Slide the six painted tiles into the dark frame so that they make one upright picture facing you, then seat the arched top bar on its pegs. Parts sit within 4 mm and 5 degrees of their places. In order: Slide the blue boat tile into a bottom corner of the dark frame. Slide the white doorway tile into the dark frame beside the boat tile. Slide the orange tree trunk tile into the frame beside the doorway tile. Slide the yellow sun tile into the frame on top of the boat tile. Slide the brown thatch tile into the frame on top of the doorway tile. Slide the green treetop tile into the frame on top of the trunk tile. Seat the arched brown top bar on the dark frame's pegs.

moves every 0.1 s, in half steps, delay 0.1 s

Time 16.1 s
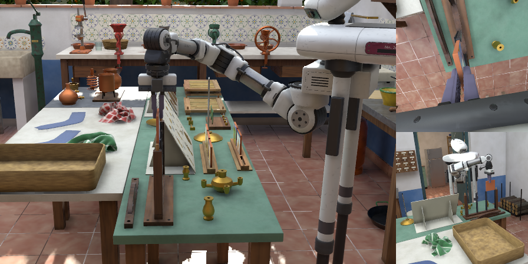C516 R469593618501600499600500505007e519557689

R500512500
hold
R500502500
hold
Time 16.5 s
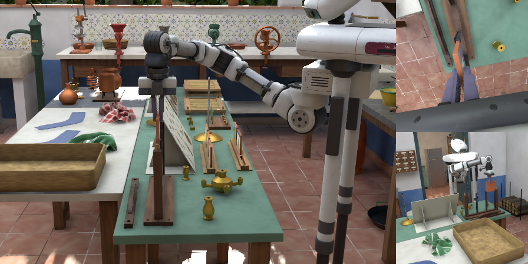C516 R469595618500600499600500505007e518558690

hold
R500530500
R500562500
R500588500
R500592500
R502596501e487546516
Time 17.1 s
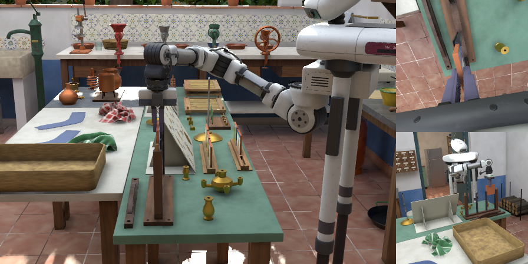C516 R469606618500600499600500505007e517562692

R502596501e488548514
R501596498e489546512
R501594498e489544508
R501586498
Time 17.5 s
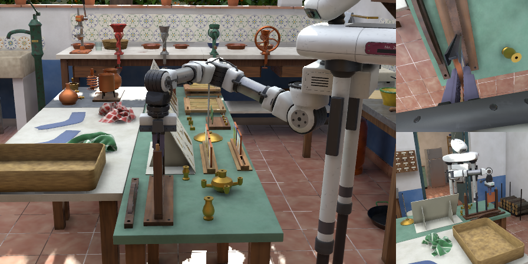C516 R469626618501600499600500504007e515572695

R502574501
R502552501
R502532501
R502516501
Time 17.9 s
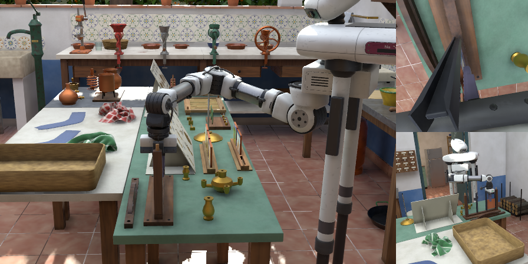C516 R469641618500600499600500504007e514579696

hold
hold
R500500500
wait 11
R500500500500500500515
R500500500500500500511
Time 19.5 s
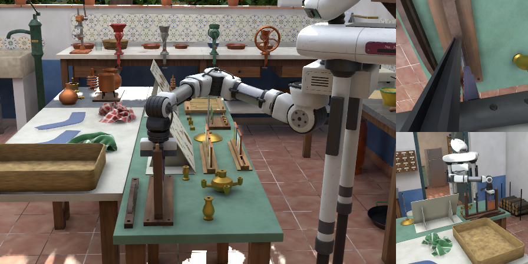C516 R469643618500600499600500504007e513579696

hold
hold
R500496500500500500519
R500474500
